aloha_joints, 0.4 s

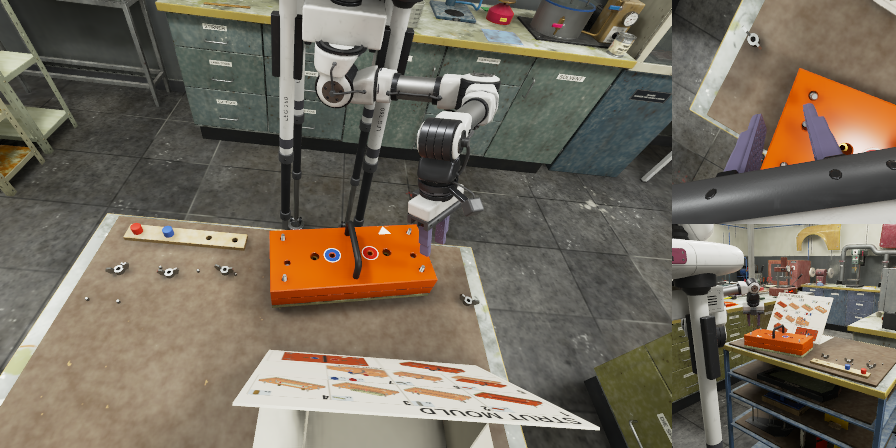R joints -79 98 76 111 95 95 -75, 705 224 126, 23 21 -95, 69 -72 1, 40. Torso joints 627. Base. Camera 1126 -7 649, -65 4 -76, -5 99 10
[-1.386, 1.719, 1.328, 1.931, 1.657, 1.655, -1.308, 0.37, 0.627, 0.000, 0.000, 0.000]

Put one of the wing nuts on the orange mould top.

[-1.249, 1.672, 1.420, 1.458, 1.586, 1.702, -1.308, 0.37, 0.627, 0.000, 0.000, 0.000]
